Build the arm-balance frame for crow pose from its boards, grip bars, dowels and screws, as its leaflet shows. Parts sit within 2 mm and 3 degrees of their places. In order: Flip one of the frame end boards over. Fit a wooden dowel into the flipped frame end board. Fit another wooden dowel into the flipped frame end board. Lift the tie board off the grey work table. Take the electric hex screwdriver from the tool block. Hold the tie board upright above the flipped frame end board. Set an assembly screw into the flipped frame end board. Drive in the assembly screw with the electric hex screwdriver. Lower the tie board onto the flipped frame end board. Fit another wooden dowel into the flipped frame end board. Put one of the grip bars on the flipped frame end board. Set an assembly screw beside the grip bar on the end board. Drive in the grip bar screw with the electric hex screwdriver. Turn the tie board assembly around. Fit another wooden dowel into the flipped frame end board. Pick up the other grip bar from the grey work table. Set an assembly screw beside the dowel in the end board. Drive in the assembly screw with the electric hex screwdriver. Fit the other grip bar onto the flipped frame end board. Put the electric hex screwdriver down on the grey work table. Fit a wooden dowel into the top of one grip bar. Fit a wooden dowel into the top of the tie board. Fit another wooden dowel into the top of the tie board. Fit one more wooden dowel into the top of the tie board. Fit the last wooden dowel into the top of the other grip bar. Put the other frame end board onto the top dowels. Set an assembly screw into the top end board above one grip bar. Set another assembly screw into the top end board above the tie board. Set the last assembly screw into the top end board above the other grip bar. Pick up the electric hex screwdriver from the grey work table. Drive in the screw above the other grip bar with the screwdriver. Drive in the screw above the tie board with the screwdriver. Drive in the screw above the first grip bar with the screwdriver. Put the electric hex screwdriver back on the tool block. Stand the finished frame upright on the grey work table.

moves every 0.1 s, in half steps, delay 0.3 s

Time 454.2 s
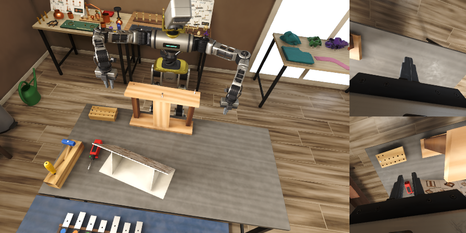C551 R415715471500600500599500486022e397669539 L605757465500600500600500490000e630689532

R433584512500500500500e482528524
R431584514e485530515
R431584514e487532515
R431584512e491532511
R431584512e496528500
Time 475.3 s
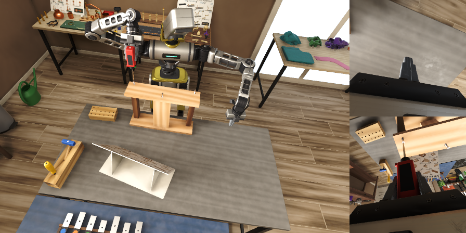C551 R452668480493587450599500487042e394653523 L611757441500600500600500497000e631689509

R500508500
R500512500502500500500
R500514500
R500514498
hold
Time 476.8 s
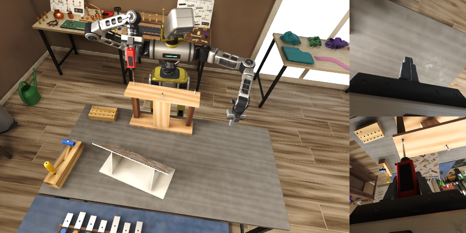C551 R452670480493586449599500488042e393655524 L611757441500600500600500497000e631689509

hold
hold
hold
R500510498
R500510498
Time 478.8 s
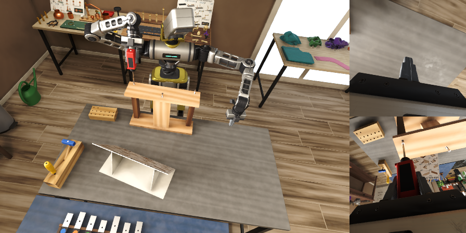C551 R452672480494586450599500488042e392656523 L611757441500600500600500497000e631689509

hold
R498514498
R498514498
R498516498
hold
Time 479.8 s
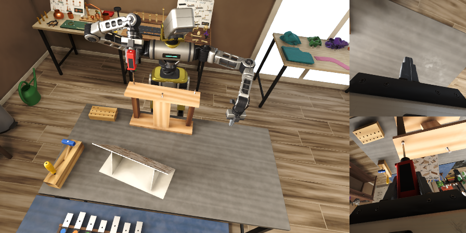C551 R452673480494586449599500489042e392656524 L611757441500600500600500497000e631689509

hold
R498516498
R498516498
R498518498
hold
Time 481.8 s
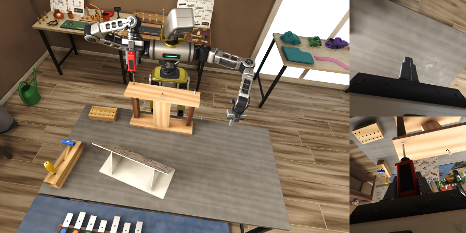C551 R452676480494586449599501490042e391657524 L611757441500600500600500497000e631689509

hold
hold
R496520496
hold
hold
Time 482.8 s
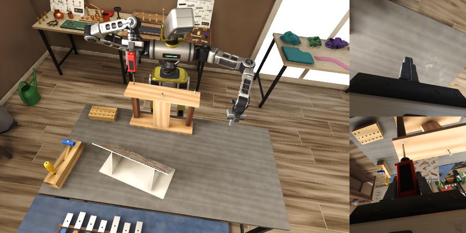C551 R452677480494586449599501490042e391658524 L611757441500600500600500497000e631689509

R496506496504504498500
R496494498
R498478500
R500462502e510478501
R502462502498500502500e510478503
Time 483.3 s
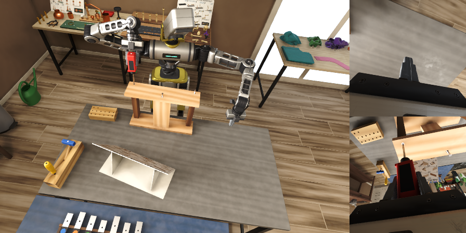C551 R452677480496586450600500492042e391658524 L611757441500600500600500497000e631689509

R500472500e506488501
R504482496500496500500e506492497
R529486483500484500500e513488485
R556486469500472500500e524480472
R567488462500466500500
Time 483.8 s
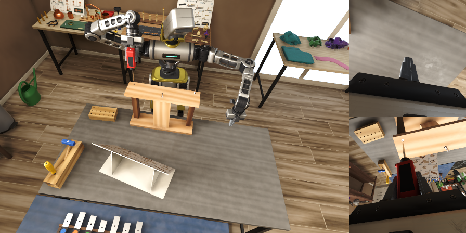C551 R452670480495587450599500489042e393655524 L611757441500600500600500497000e631689509

R569488462498464500500
R567486464498462500500
R567486466500462500500
R567488464500464500500
R567488464500464498500
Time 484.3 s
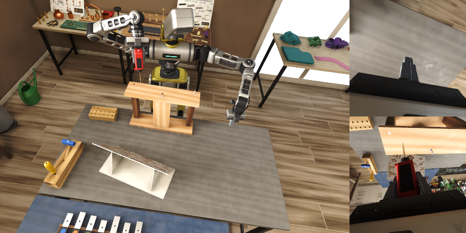C551 R465666472507587451599500514042e399650516 L611757441500600500600500497000e631689509

R567488464500464498500e539492464
R565486466498464500500
R565488466498466500500
R559494469500468498500
R540512478500478498500
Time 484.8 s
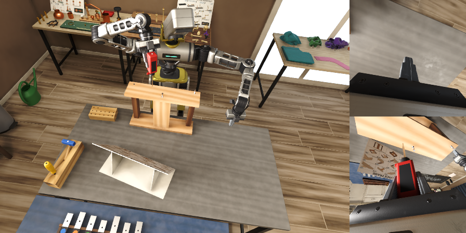C551 R484663462523587457588500547042e410648504 L611757441500600500600500497000e631689509

R519526490498490500500
R506520499
R500506502
hold
hold
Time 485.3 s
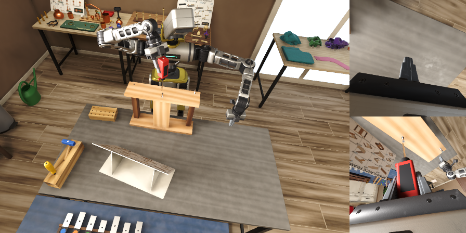C551 R497665455533587463574501567042e418649496 L611757441500600500600500497000e631689509

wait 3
R504506500
R506514501
R504514502
R500506500
R500504500
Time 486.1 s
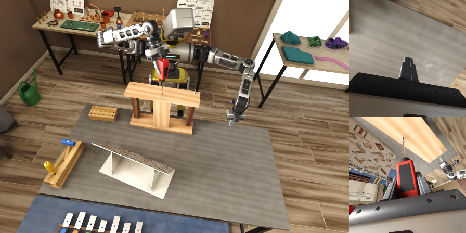C551 R497666455533587463575501567042e417650496 L611757441500600500600500497000e631689509

R500504500
R500506500
R500506500
R500508502502498500500
R500510502
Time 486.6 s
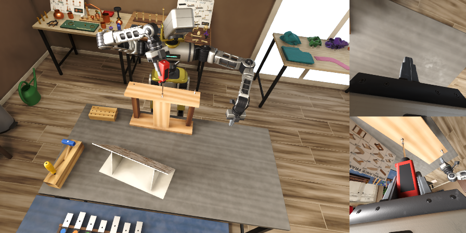C551 R498669455533587463575501567042e417651495 L611757441500600500600500497000e631689509

R500512500502500500500
Re498498502
R500514498
R500516500
hold
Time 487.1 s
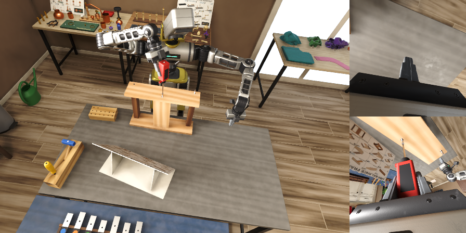C551 R498669455534586463574500567042e416651495 L611757441500600500600500497000e631689509

R502516498
R502518498
R502518498
hold
hold
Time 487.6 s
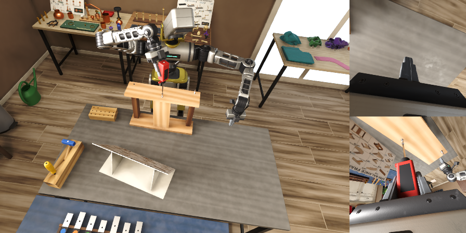C551 R497670455534586462574501567042e416651496 L611757441500600500600500497000e631689509

hold
hold
hold
hold
R500512498
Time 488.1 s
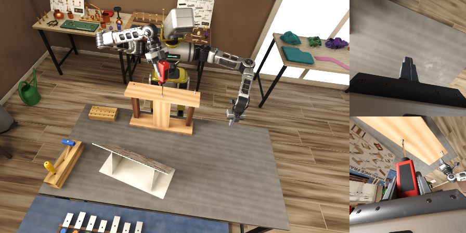C551 R497671455533586463574501568042e416651496 L611757441500600500600500497000e631689509

hold
R500512500
R502512500
R502512498
R502512498
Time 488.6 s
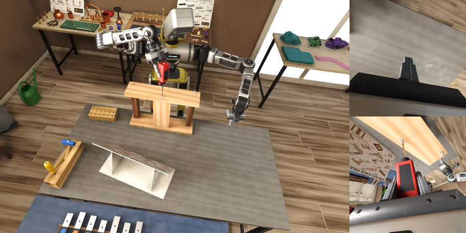C551 R497671455534586463573501568042e415652496 L611757441500600500600500497000e631689509

R500514498
hold
R502514498
R502514498
R502514498
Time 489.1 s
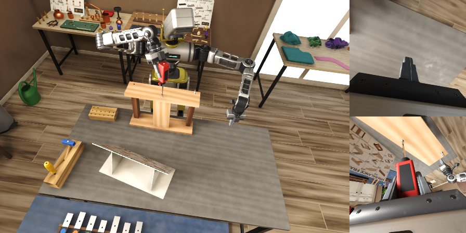C551 R497672455534586463573501568042e415652496 L611757441500600500600500497000e631689509

R500514498
R500516498
hold
R502516498
hold
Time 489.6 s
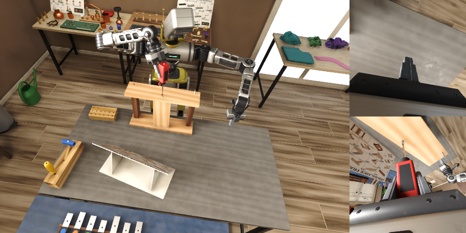C551 R497672455534586463573501568042e415652496 L611757441500600500600500497000e631689509

R502516498
hold
R500516498
hold
R500516498
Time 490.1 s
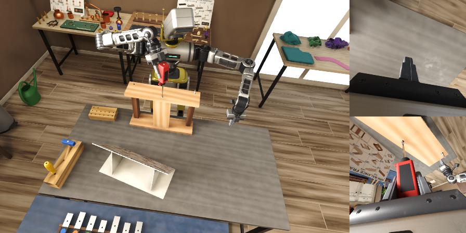C551 R497673455534586463573501568042e415652495 L611757441500600500600500497000e631689509

hold
R502516498
hold
R502516498
hold
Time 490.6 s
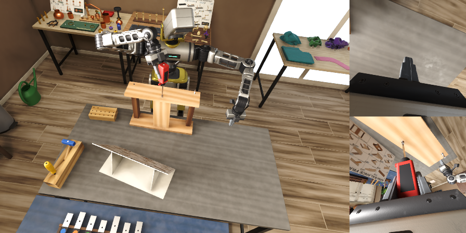C551 R497674455534586463573501569042e415653495 L611757441500600500600500497000e631689509

R500516498
R500516498
R502516498
R502518498
hold
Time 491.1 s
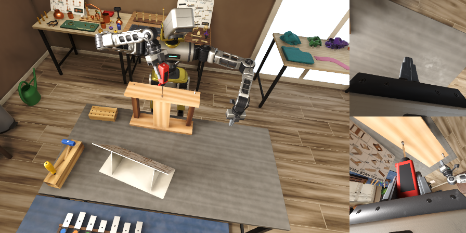C551 R497674455534586463573501569042e414653495 L611757441500600500600500497000e631689509

R500518496
hold
R502518496
R502518498
R502518498
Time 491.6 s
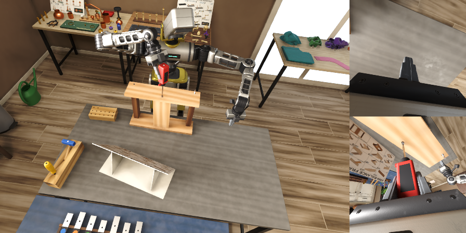C551 R497675455534586463572501569042e414653495 L611757441500600500600500497000e631689509

hold
R500518496
R500520496
hold
R502520498
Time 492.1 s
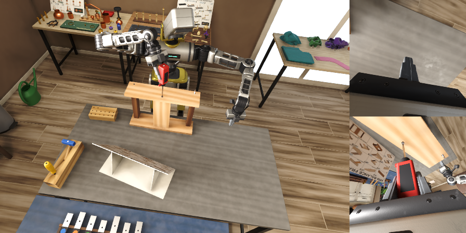C551 R498675455534586463572501569042e414653495 L611757441500600500600500497000e631689509

hold
R502520496
R500520496
R500520496
hold
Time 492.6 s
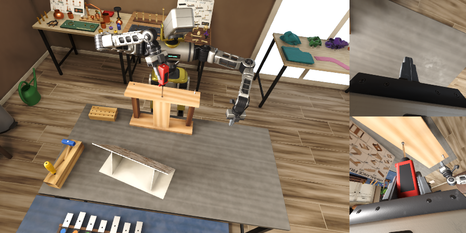C551 R497676456534586463572501569042e414654495 L611757441500600500600500497000e631689509

R502520496
R502520496
hold
hold
R500518498
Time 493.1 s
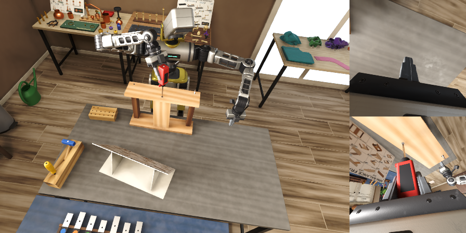C551 R497676455534586463572501570042e414654495 L611757441500600500600500497000e631689509

hold
hold
R500516496
hold
R500512496504504500500
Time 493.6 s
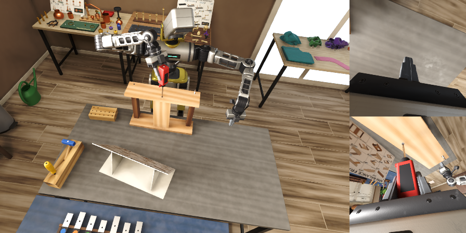C551 R498677456535586463571502570042e414654495 L611757441500600500600500497000e631689509

R500506496504500500500
R500494498
R500478500
R500462502
R500460502500500500500
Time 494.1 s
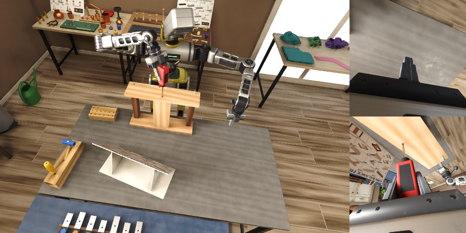C551 R497677455535587464570501571042e414655495 L611757441500600500600500497000e631689509

R500472500
R506482499500498500500e508486505
R539484509498486500500
R574484518498472498500
R590486520500466498500
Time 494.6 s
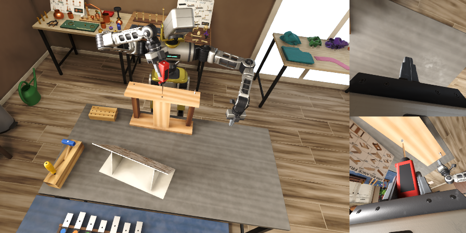C551 R497670455535587465571500570042e416652495 L611757441500600500600500497000e631689509

R590486520500466500500
R588484520500466500500e571488480
R588482522500466498500e573490484
R588484522500466498500e575494483
R588486520500468498500e579496487
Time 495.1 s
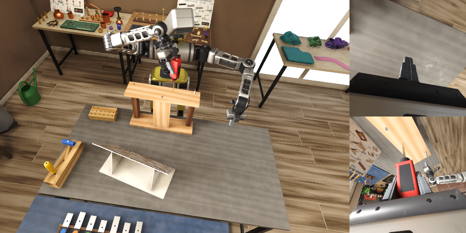C551 R516666459542587474552500585042e429649490 L611757441500600500600500497000e631689509

R584488521500468498500e580498491
R576492519500470498500e574502496
R551510512500480498500
R523526506500492500500
R504520502500498500500
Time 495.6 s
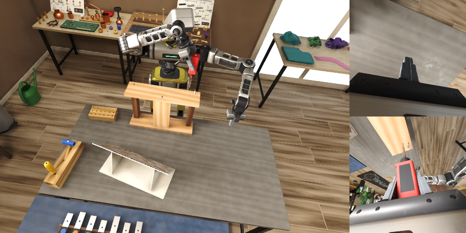C551 R540662465548587489523499597042e451647486 L611757441500600500600500497000e631689509

hold
R500498500
hold
hold
hold
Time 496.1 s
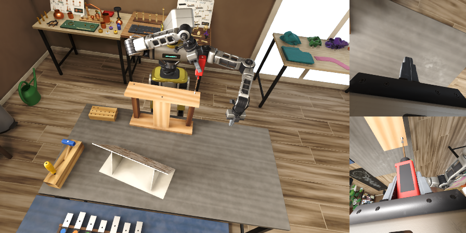C551 R547666466550587494513499599042e456650484 L611757441500600500600500497000e631689509

hold
R500506500
R500514500
R500514498
R500508500
R500504500
R498502500
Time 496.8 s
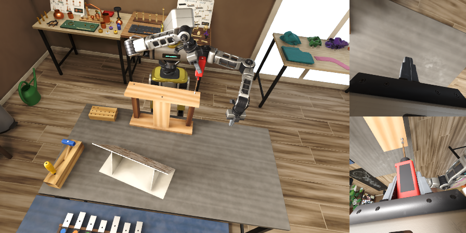C551 R547668466549587494514499599042e456650484 L611757441500600500600500497000e631689509

R498504500
R500508500
R500512500
R500514500
R500514500
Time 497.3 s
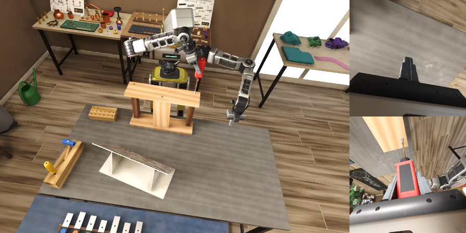C551 R547669466550586494514499599042e455651483 L611757441500600500600500497000e631689509

R500512500
R500514498
R502516498
hold
R502518498
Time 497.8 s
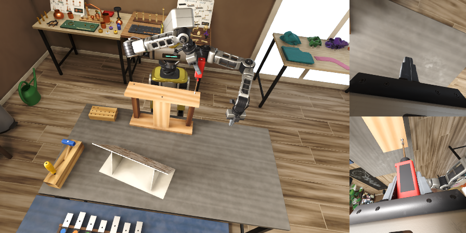C551 R547670466551586494513500599042e455652483 L611757441500600500600500497000e631689509

hold
R502518498
hold
hold
hold
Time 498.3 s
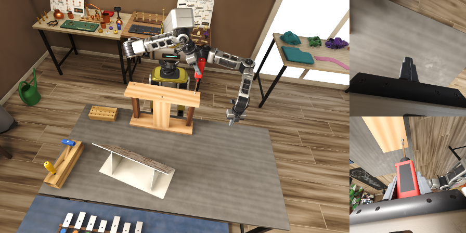C551 R547670466551586494513500599042e454652483 L611757441500600500600500497000e631689509

hold
hold
R502512500
hold
hold
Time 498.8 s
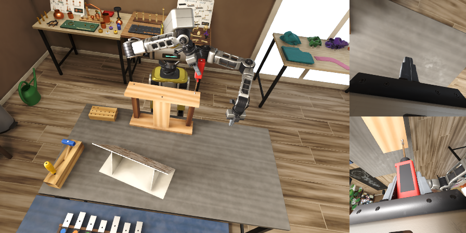C551 R547671466550586494512500599042e454652482 L611757441500600500600500497000e631689509

R502510498
R502510498
hold
R502510500
R502510500
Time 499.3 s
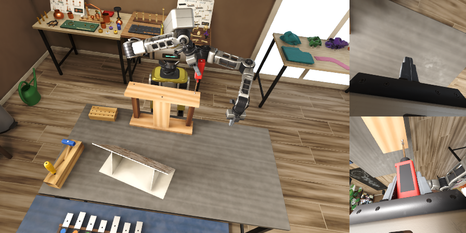C551 R547671466550586494512500599042e454653482 L611757441500600500600500497000e631689509

R500512498
hold
R502512498
hold
R502512500
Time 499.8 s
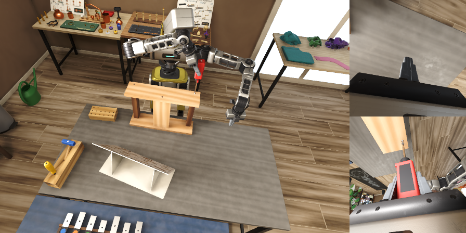C551 R547672466550586494512500599042e454653482 L611757441500600500600500497000e631689509

R502514498
hold
R502514498
hold
R502514498
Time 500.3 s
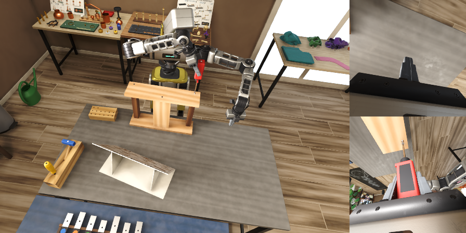C551 R547672466550586494512500599042e454653482 L611757441500600500600500497000e631689509

R502516498
hold
R502516498
R502516498502504502500
R502516498
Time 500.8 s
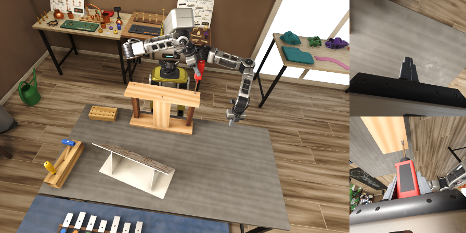C551 R547673466550586494512500599042e454653482 L611757441500600500600500497000e631689509

R502518498
hold
R502518498
hold
R502518498
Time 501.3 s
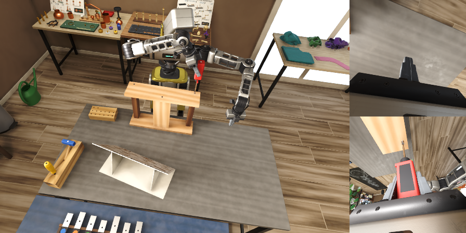C551 R547673466551586494511500599042e454654482 L611757441500600500600500497000e631689509

R502518498
R502518498
R504518498
R504520498
hold
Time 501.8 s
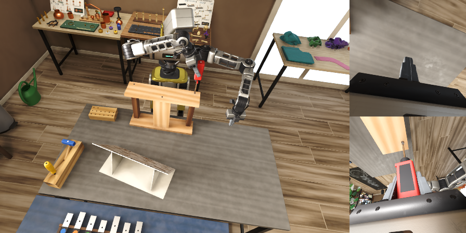C551 R547674467551586494511500599042e453654481 L611757441500600500600500497000e631689509

R502520496
hold
R502520498
Re498498500
R504520498
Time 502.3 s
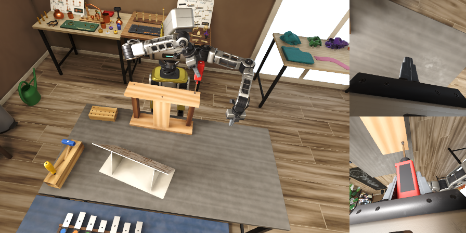C551 R547674466551586494511500599042e453654481 L611757441500600500600500497000e631689509

hold
R502520498
R502520498
R502520496
R504520496
